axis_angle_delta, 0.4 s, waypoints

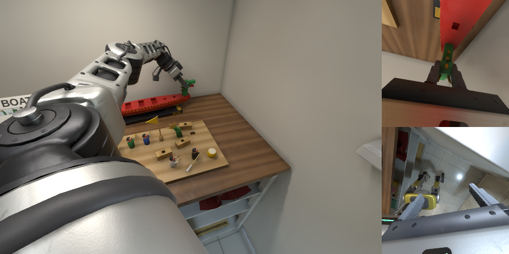R 280 -210 404, 0 0 -100, 30 -95 0, 110. L 513 651 138, 55 -16 -82, 29 96 0, 27. Base. Head 52 42. Camera 92 66 481, 46 59 -66, 78 -62 0

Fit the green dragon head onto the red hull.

left position: 0.1 0.1 -0.2; gripper: 4.2
base: 0.0 0.0 0.0
